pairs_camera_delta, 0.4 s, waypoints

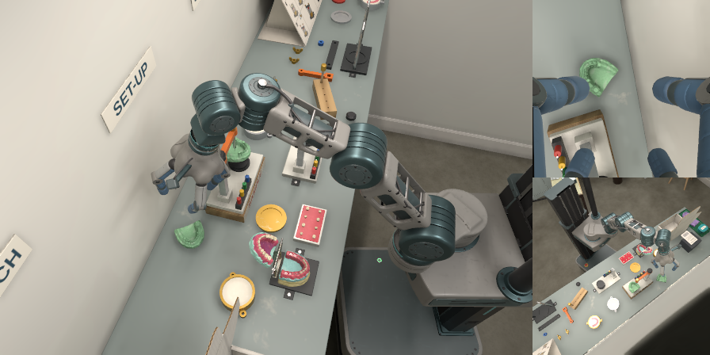R -174 20 874, -34 53 78, -30 -84 44, 84, tips 0 -52 157, 51 0 157, 0 51 157, -52 0 158. Base. Camera 947, 0 -58 -82

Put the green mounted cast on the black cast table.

position x=-20 y=+104 z=+118 rotation rx=+2.0 ry=+7.8 rz=-11.9 index index_x=+0 index_y=+0 index_z=+0 middle middle_x=+0 middle_y=+0 middle_z=+0 ring ring_x=+0 ring_y=+0 ring_z=+0 | base forward=+0 left=+0 turn_left=+0.0
